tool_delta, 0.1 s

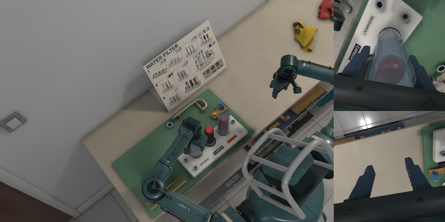R 327 1330 769, 0 100 0, -78 0 -62, 54. L -63 1429 575, 0 100 0, -84 0 54, 67. Base. Camera 2393, -12 88 47, 99 13 0

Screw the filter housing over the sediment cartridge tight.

L500500500500500501503 B500500500
